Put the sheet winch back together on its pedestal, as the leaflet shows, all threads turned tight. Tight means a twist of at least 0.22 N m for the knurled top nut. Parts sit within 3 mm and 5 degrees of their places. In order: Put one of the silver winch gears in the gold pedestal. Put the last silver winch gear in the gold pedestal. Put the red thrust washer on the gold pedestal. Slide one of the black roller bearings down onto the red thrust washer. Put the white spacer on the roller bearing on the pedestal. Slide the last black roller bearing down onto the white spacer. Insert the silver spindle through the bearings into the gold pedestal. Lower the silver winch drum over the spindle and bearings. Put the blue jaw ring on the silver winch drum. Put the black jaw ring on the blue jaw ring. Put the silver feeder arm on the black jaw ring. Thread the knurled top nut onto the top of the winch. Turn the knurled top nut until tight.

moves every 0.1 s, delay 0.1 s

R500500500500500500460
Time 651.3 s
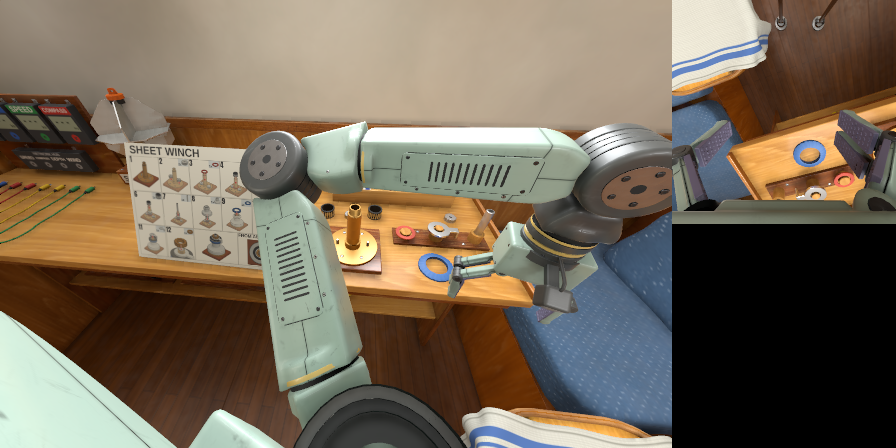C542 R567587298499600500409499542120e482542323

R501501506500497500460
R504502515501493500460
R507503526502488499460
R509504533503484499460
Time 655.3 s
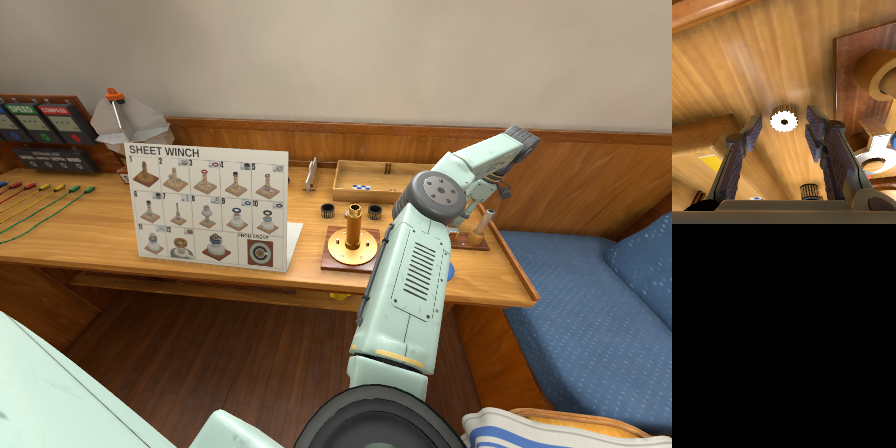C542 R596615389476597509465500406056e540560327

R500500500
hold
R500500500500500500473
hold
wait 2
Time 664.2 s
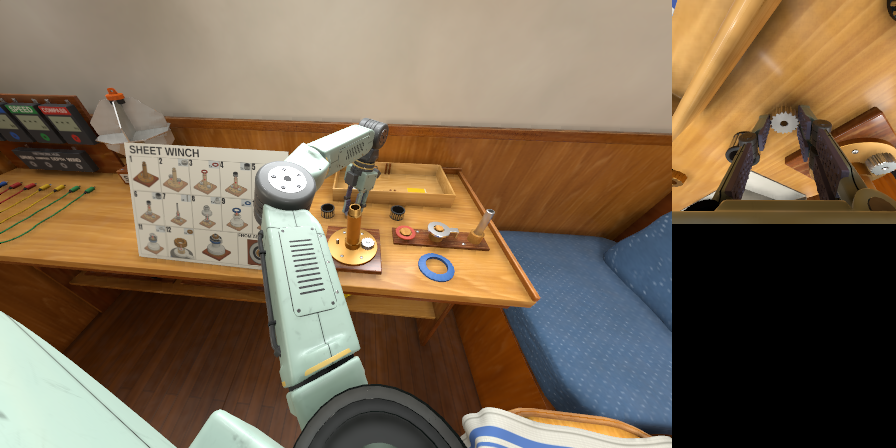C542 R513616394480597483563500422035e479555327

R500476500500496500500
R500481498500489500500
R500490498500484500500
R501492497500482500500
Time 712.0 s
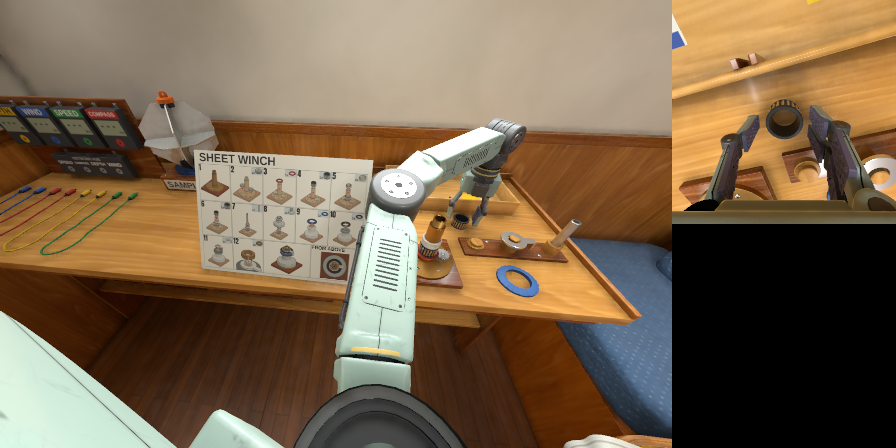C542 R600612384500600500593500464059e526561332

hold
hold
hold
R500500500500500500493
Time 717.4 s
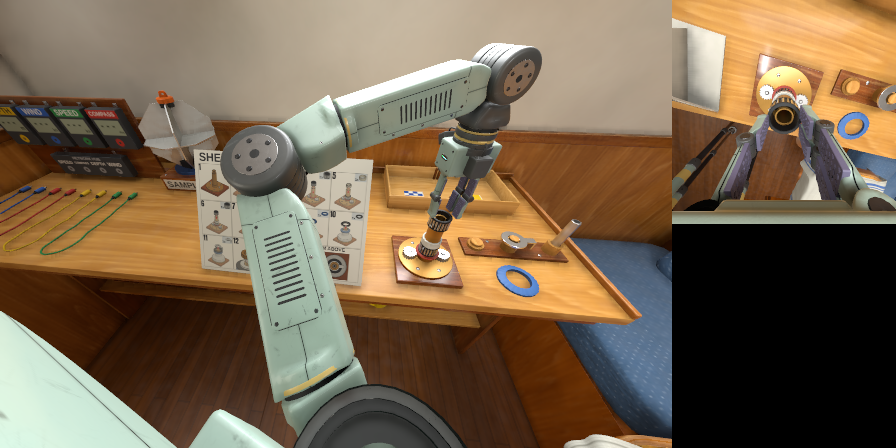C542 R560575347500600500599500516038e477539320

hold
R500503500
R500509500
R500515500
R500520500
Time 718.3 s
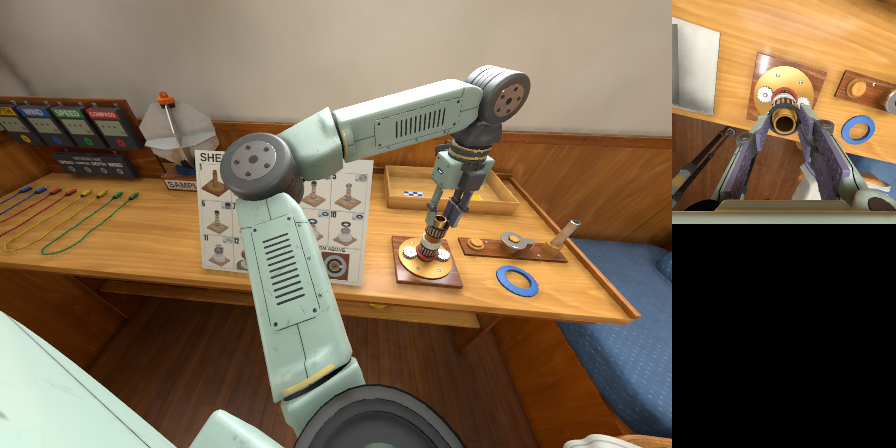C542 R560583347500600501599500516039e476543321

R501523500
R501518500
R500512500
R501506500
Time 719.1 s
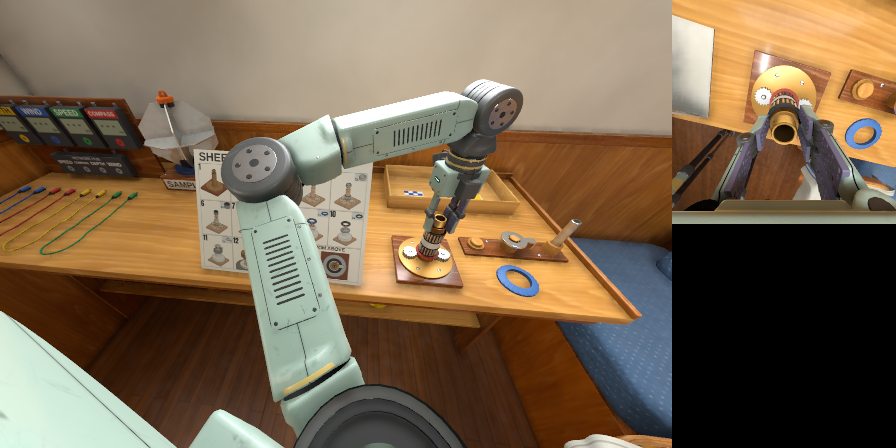C542 R560587347500600500599500516038e475544321

hold
hold
hold
hold
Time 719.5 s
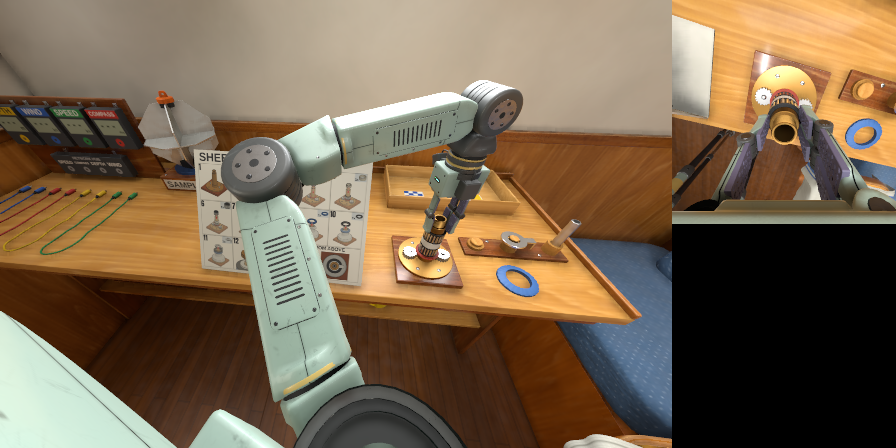C542 R560587347499600500599500516036e475544321

hold
R500502500500500499503
hold
hold
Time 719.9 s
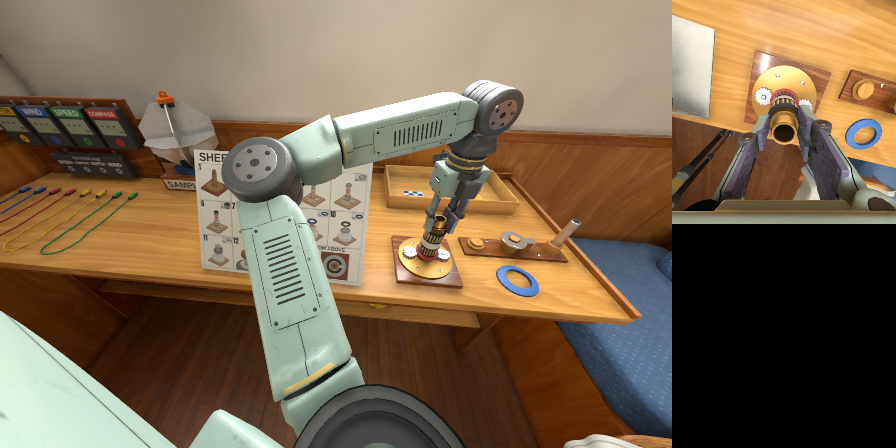C542 R560587347500600500599500516036e475544321

R500500500500500500500
hold
hold
hold
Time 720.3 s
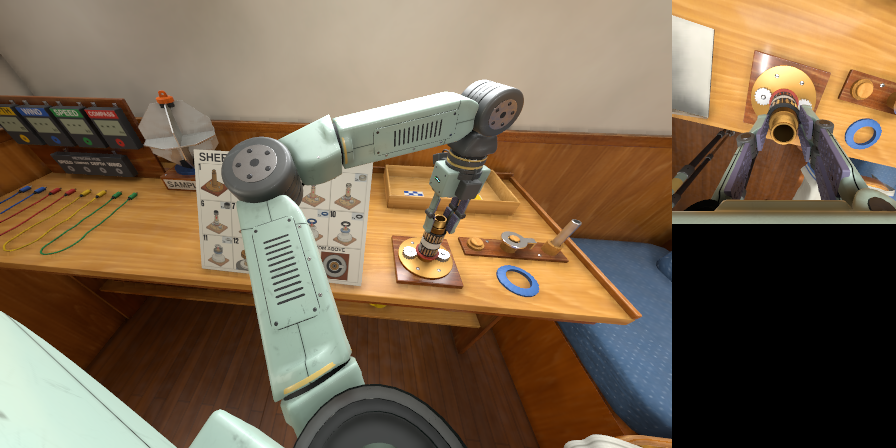C542 R560587347500600500599500516038e475544321

hold
R500487500500499500528
R502475499500497500500
R509470498499492498500
R516474496497486497500
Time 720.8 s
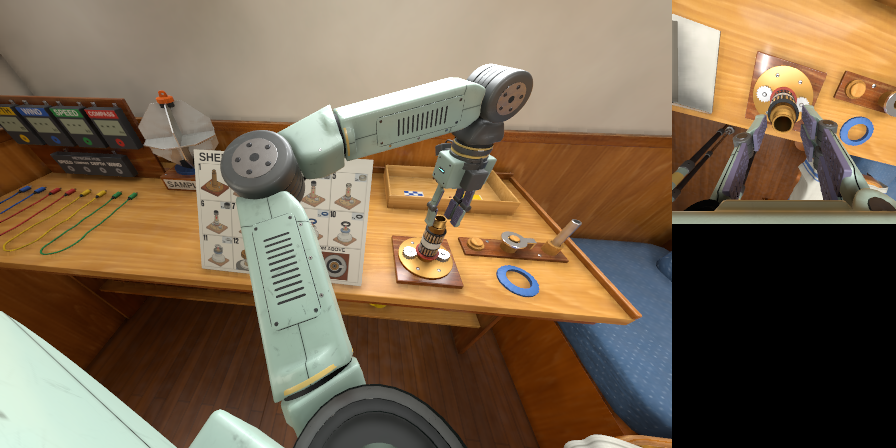C542 R561580346500600500598500519048e476541321

R526483497496482496500
R536491498497481496500e527500509
R543497501497481497500e535508515
R548500503496481498500e541506513
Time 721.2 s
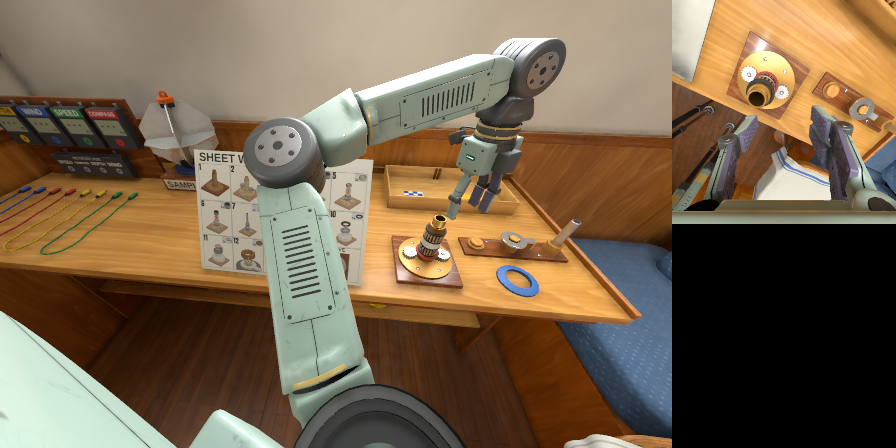C542 R573573345506600497590496544066e484537322

R550502504496481498500
R553503505497481498500
R554503506497481498500
R554503506498481497500
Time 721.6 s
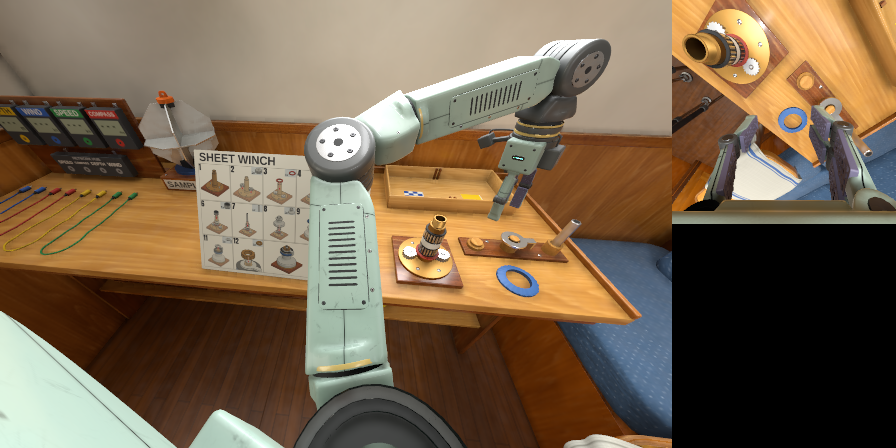C542 R594574347509599493574498567066e503538326

R553503506498481497500
R553503507498481497500
R555504507498481497500
R554504507498481497500
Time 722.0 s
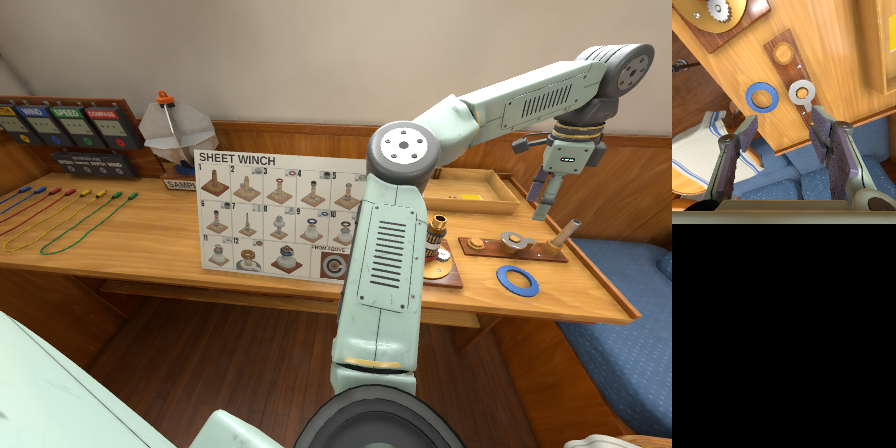C542 R617575350515599492553499585066e524539325

R552504507498481496500
R551506507499482496500
R547509507499482496500
R541511506500483497500
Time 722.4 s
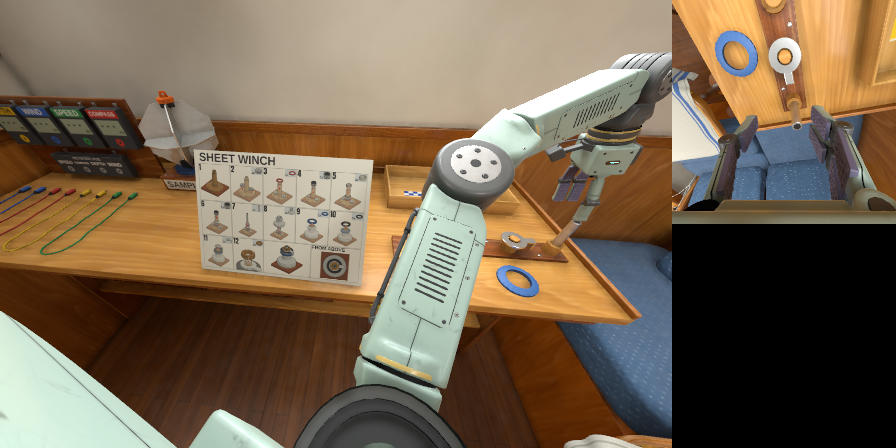C542 R639577352521598493529500596066e546543319

R528511505500486497500
R516509503500491498500
R506506503501495498500
R504503501501498499500
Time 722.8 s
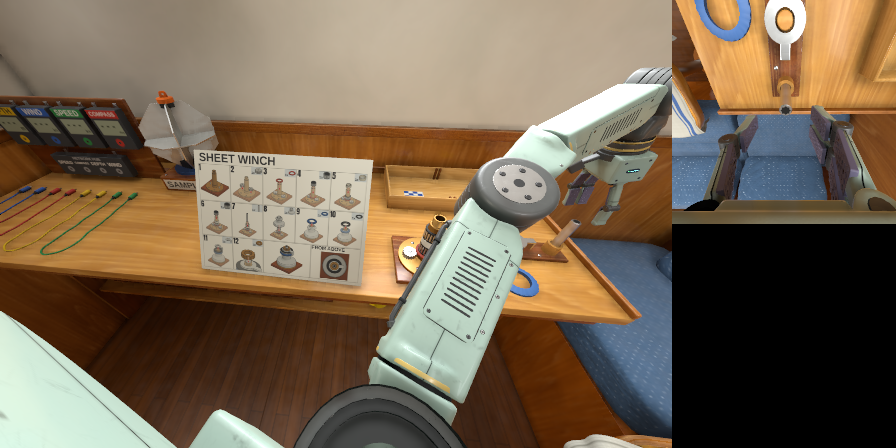C542 R649581354525597496511501599066e558547313

R501501501
hold
hold
hold
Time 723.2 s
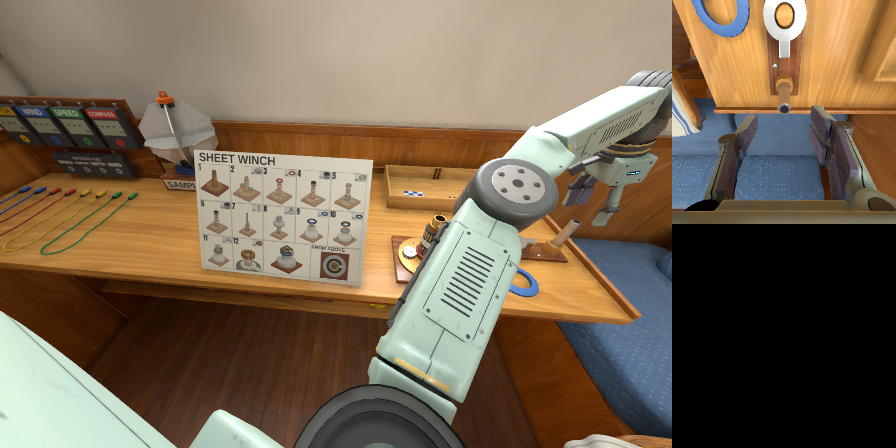C542 R649581354525597497510500599066e558547314

hold
R500510500500500500473
R500519500
R500522501
R500517501
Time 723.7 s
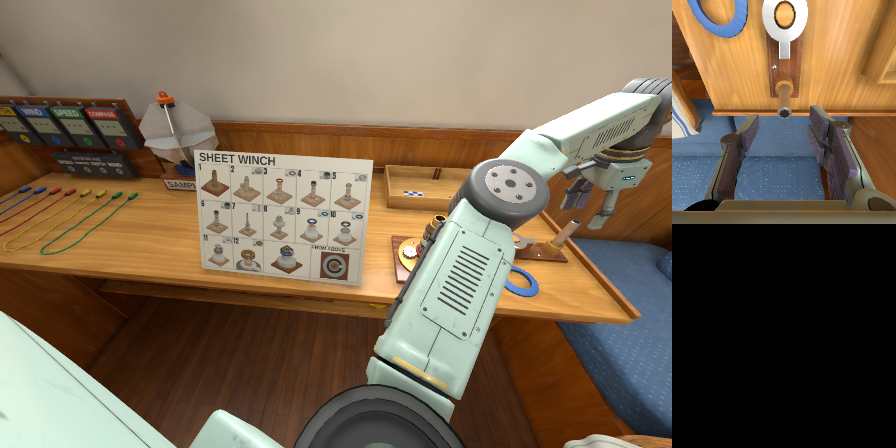C542 R649585354525597498510500599060e556549315

R500510500500500499500
hold
R500500500
hold
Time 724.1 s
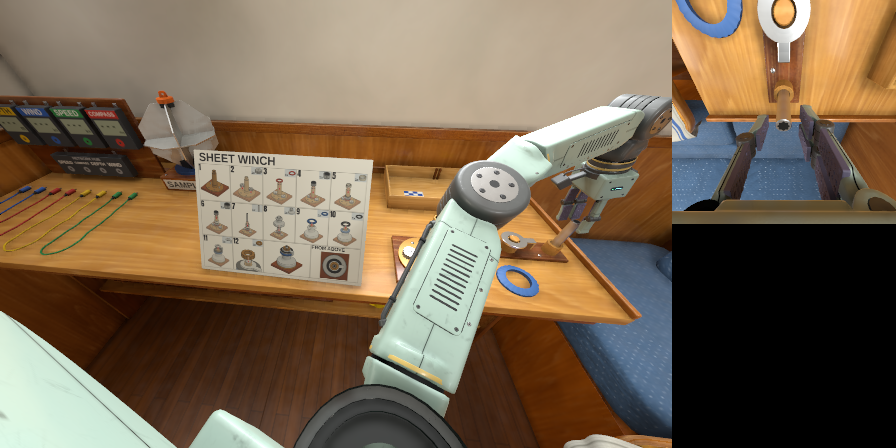C542 R649590354526597498510500599039e554550318

hold
hold
R500500500500500500469
hold
hold
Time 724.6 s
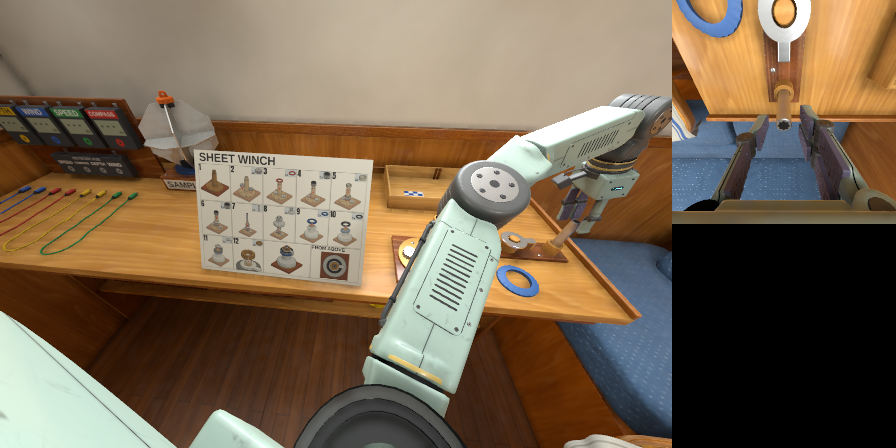C542 R649590354526596498510500599039e554550318

hold
hold
hold
hold
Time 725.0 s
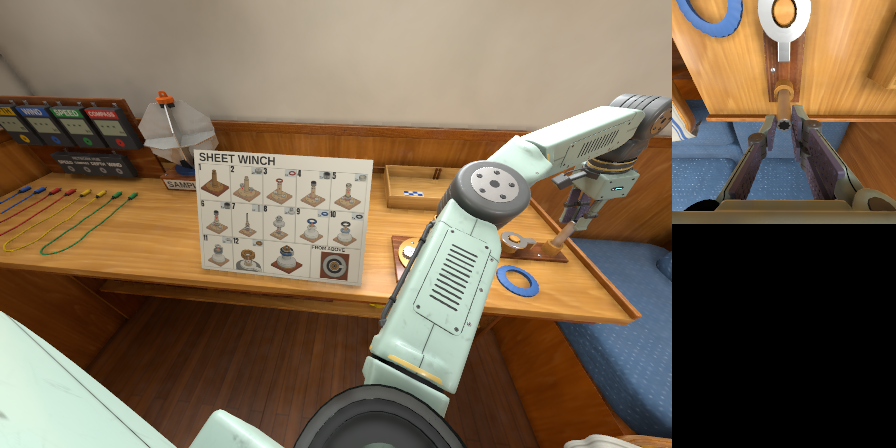C542 R649590354526596498510500599019e554550318

hold
hold
hold
R500494500
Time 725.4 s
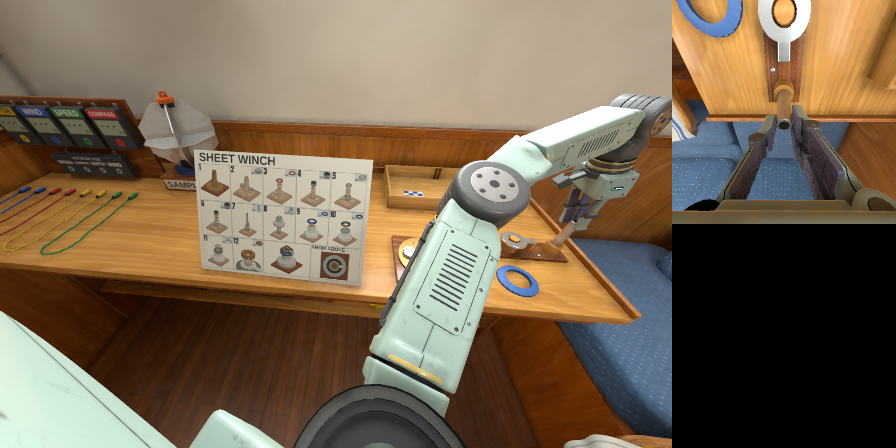C542 R649590354526596498510500599019e554550318

R500483500
R499472500
R498466500
R490465499500501500500
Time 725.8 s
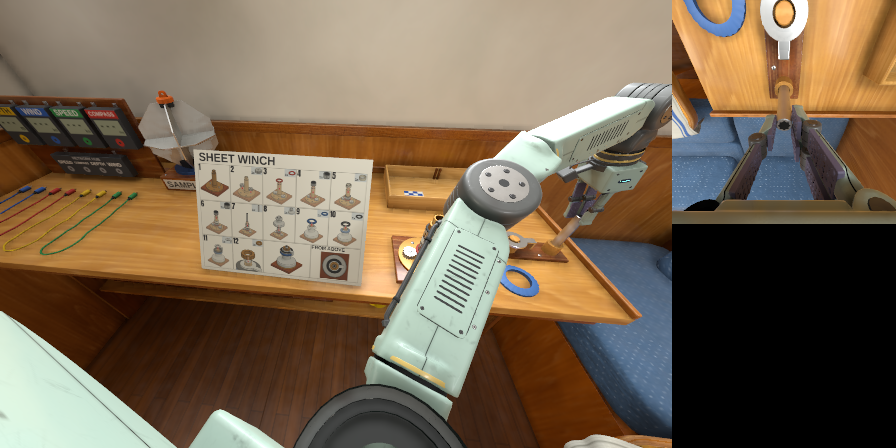C542 R649584354526597497510500599019e556548315

R476468498500502500500
R462473497500503500500
R452477497500504500500
R448481495499504500500
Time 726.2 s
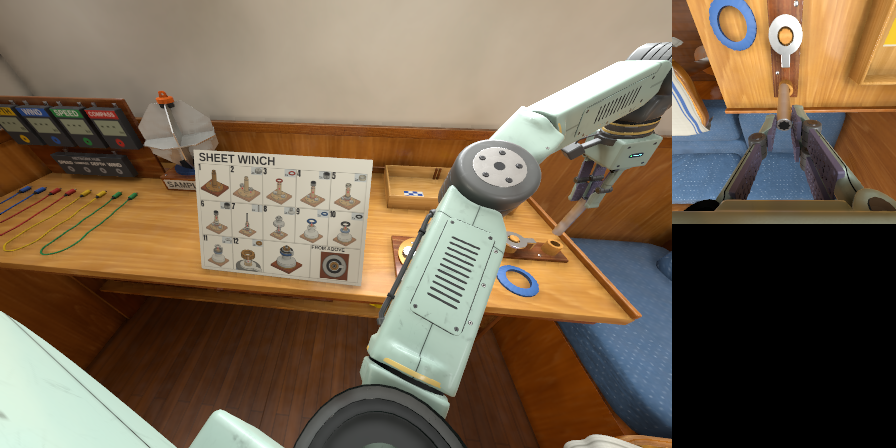C542 R640571353526597497513499599019e548541317

R447483495499504500500e444493516
R446484495499504500500e447500514
R446485496499504500500e449499509
R446485496499504500500e450496504
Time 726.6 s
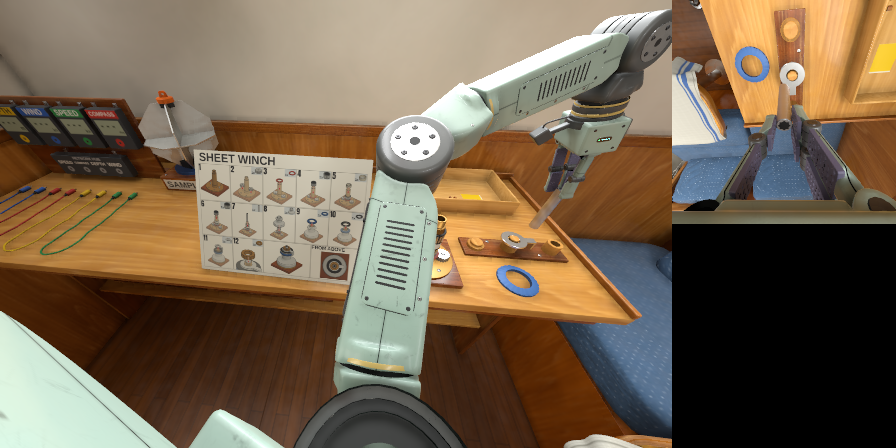C542 R619564351526596496518499598019e524537323

R446485495500504501500
R447485495500504501500
R448486495499504500500
R448486496499504500500
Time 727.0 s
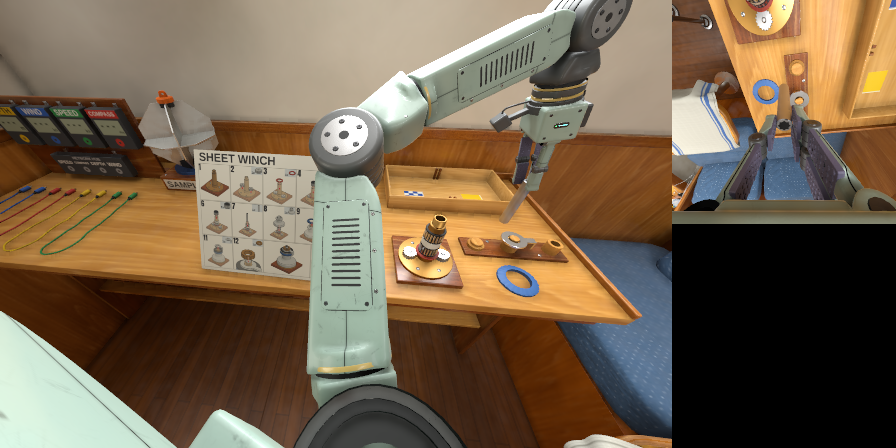C542 R596558349525597495524499597019e503535324

R446485496500504500500
R446485496500505501500
R448486497499505500500
R457491498499505500500e471507493
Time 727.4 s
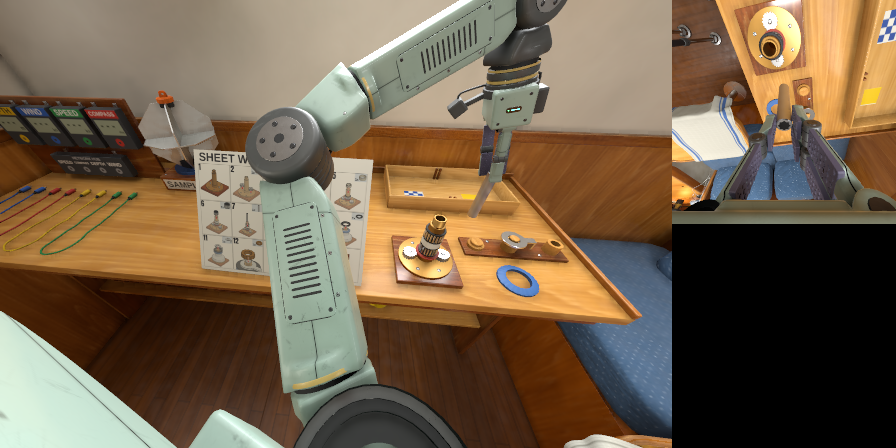C542 R572552347525597493530499595019e481534319

R467497499500504500500
R480502499500503501500
R490503500
R496502500500501500500
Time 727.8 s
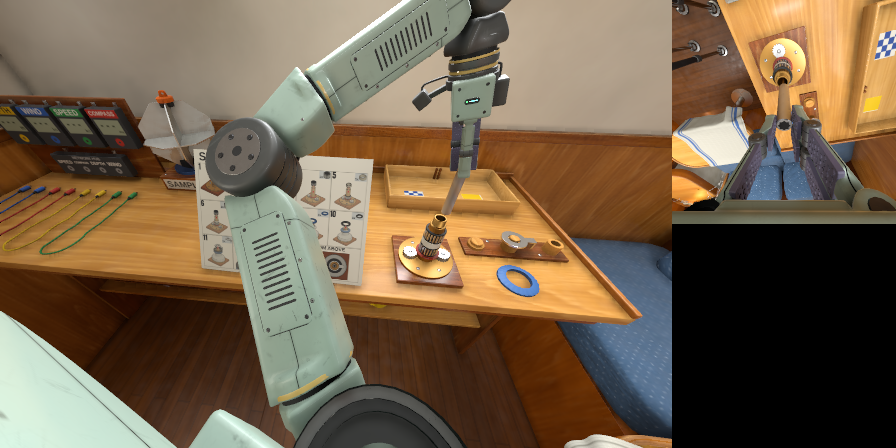C542 R560551347524597491535500594019e474536317

R499502500
R500502500
hold
hold
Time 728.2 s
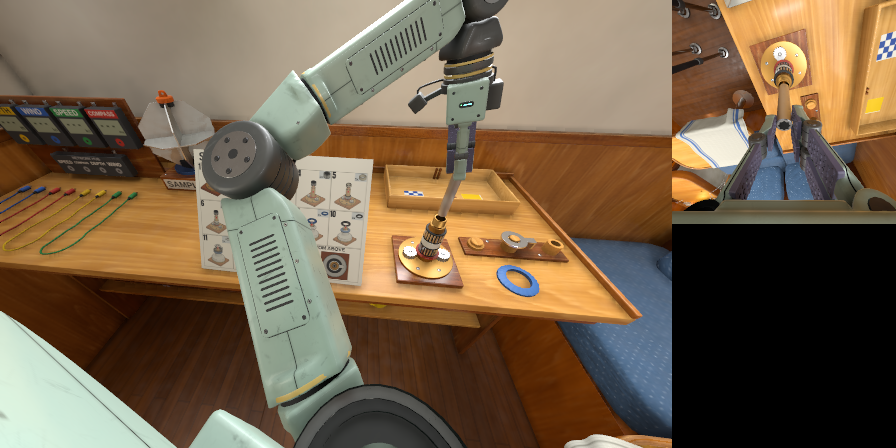C542 R559552347524597491535500594019e474537317

hold
R500505500
R500511499
R500519499499500500500
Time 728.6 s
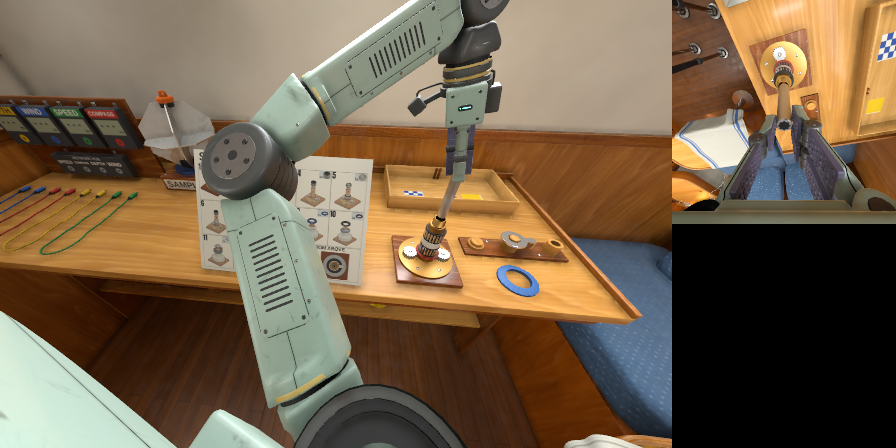C542 R559553347525597491535500594019e473537317

R500525500
R500529500
R500530500
R500531500
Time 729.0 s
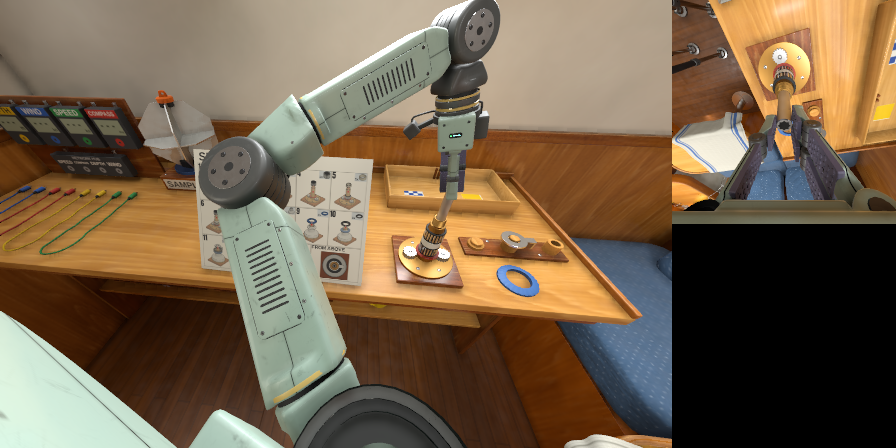C543 R560564347524596490535500594019e470542318

R500531500e492518504
R500526500
R500519499
R500510499
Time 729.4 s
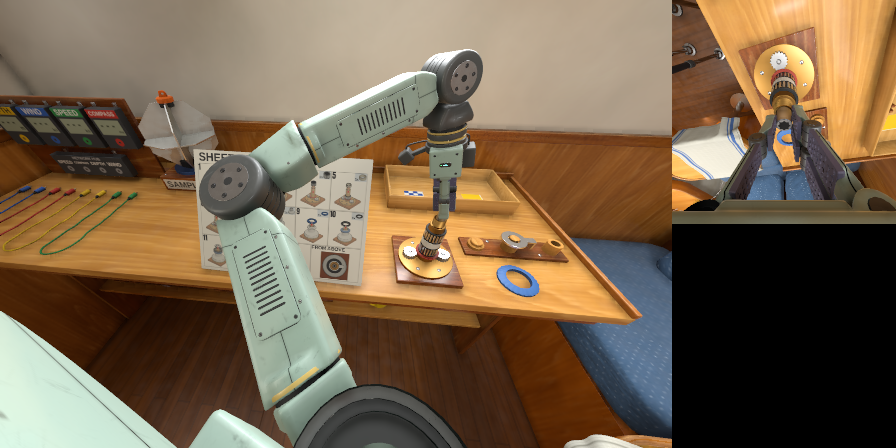C543 R560577347524596490535500594019e467549320

hold
hold
R500501500500500500540
R500501500500500500540
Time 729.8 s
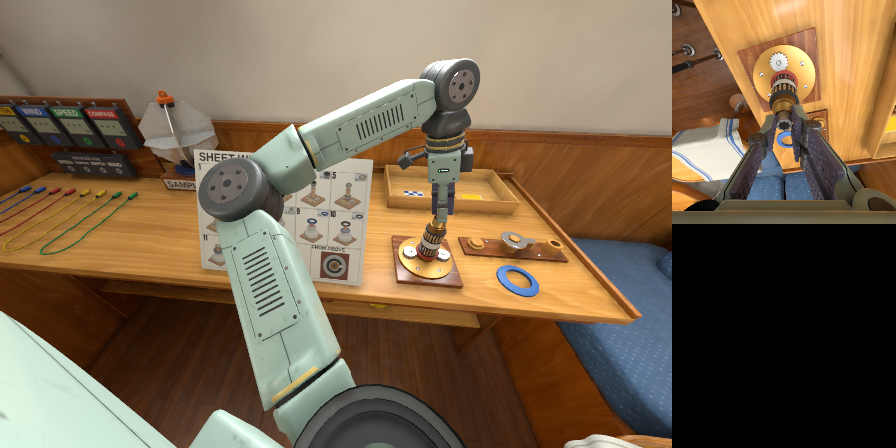C542 R560578347524597491535500594019e466550320

R500501500500500500540
R500500500500500500540
R500499500500500500540
R500499500500500500532
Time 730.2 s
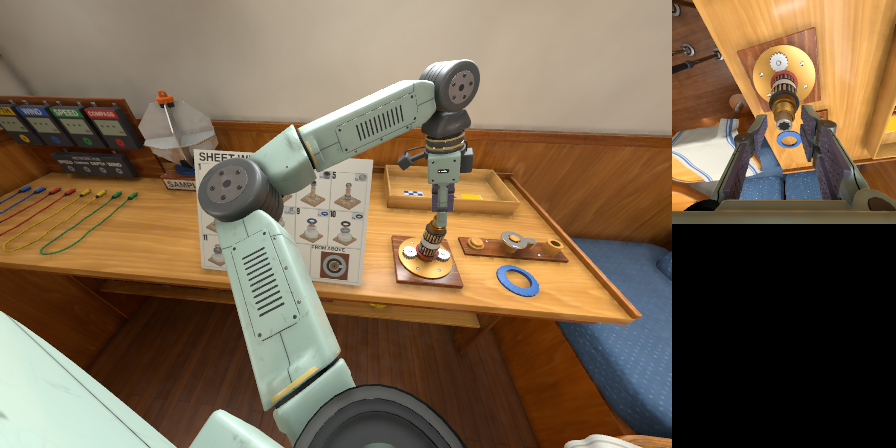C542 R560578347524597491535500594047e466550320

R500500500
hold
hold
hold
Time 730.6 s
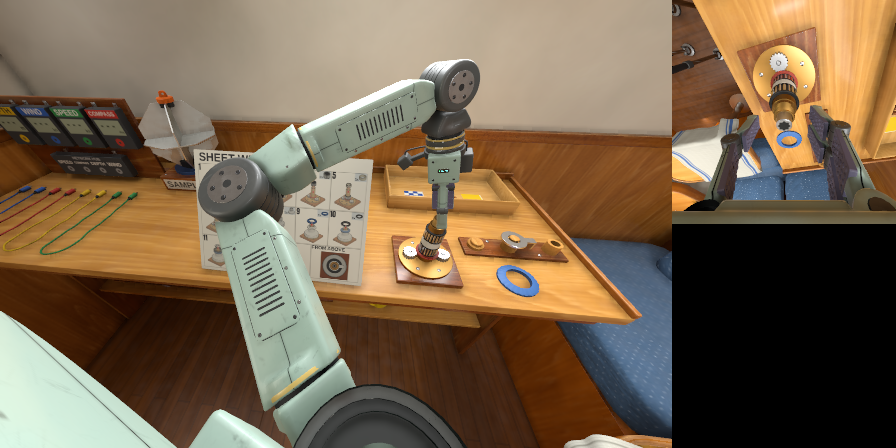C542 R560578347524597491535500594066e466550320

hold
hold
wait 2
R500493500
R499482501
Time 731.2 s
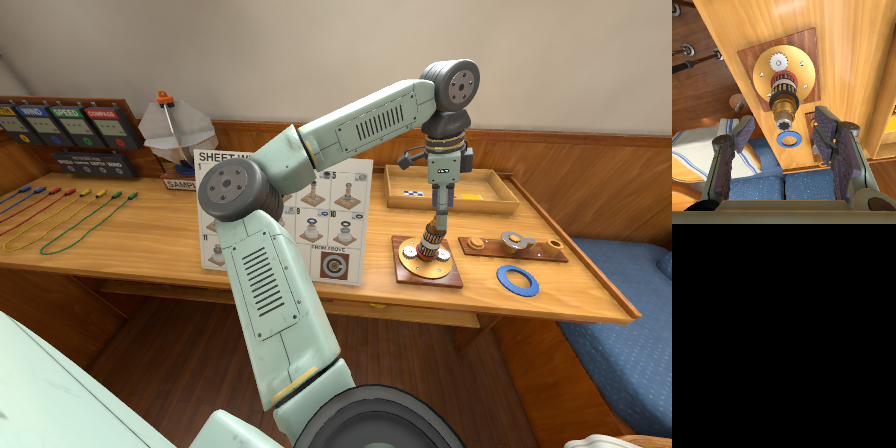C542 R560578347524597491535500594075e466550320

R495474508501500500500
R488474522503499499500
R481480536505498498500
R476488544505498498500
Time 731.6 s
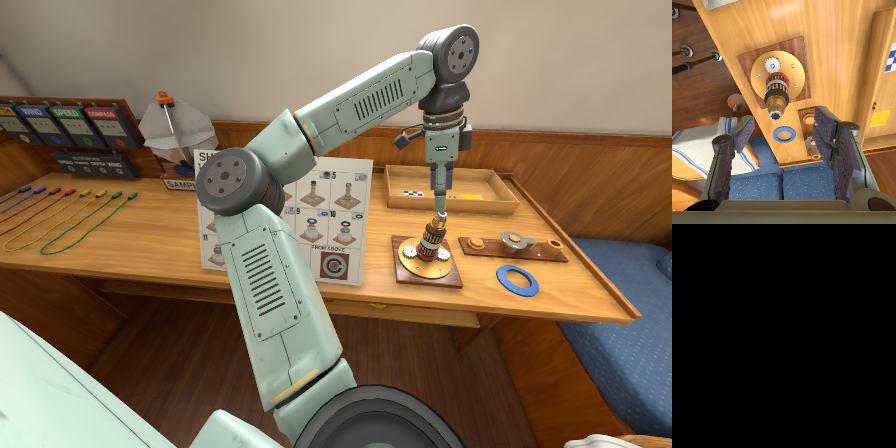C542 R556568353526596494535497594075e467546319

R473493547505499498500
R473496548506499498500
R471497547506498498500e499506502
R468497547506498498500e499507502
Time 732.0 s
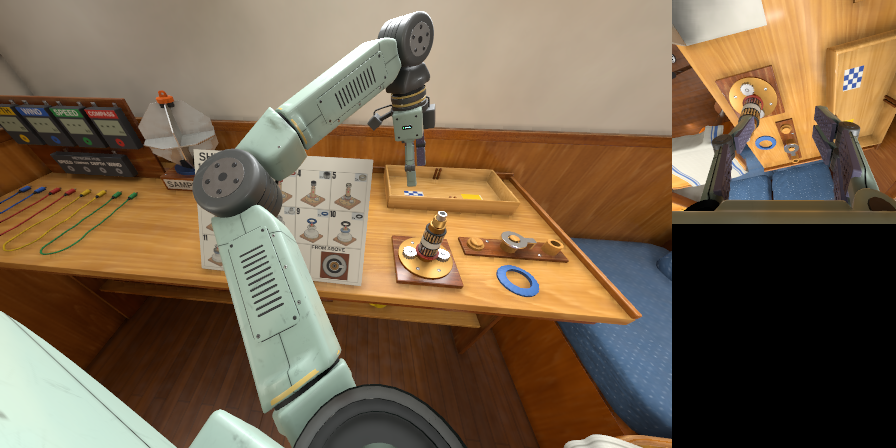C542 R545565373529596501533489594075e466546318

R465499540506498498500
R459500533506498498500
R459501524506498498500
R466501515505499498500
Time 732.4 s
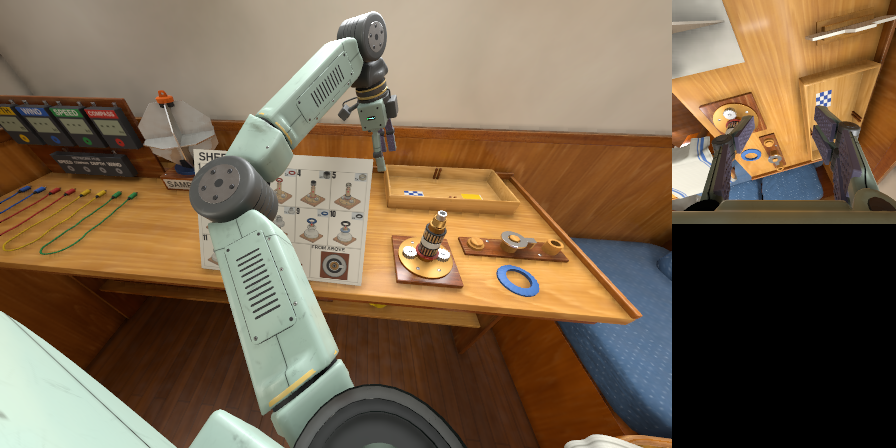C542 R529564388532594509530481594075e464549318

R480501506
hold
hold
hold
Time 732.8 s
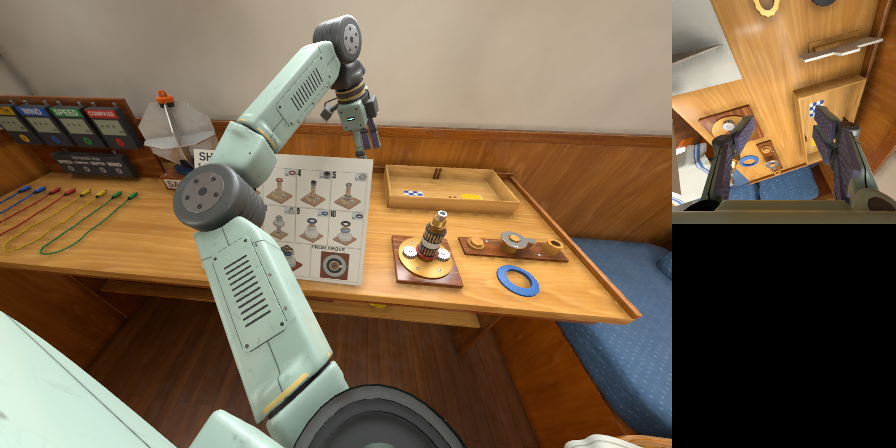C542 R522564391533593512529477593075e459550316

R500500500
hold
B500502500
B501506500
B502512500
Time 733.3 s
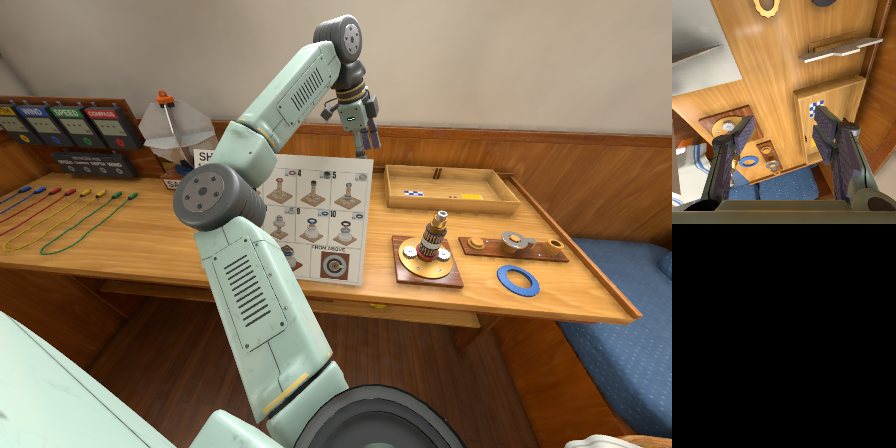C542 R522564391533594513529477593075e460550316

B503517500
B504521500
B505524500
B506528500
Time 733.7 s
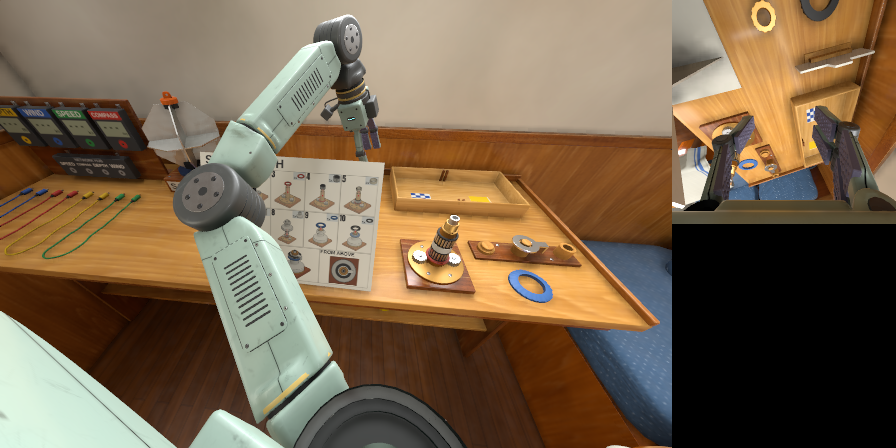C542 R522564391533594513529477593075e460550315

B506533500
B507536500
B507538500
B508540500
